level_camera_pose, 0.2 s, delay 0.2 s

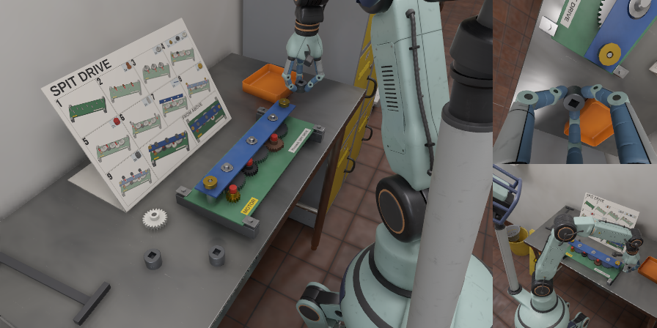R 154 532 922, 0 100 -1, -86 1 51, 25, tips 0 -21 145, 16 10 146, -19 10 146. Base. Camera 1499, 1 67 75, 100 -1 0
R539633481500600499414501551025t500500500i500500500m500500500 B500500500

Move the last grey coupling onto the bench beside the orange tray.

R549645497500600499414501551011t500517492i479488488m522487487
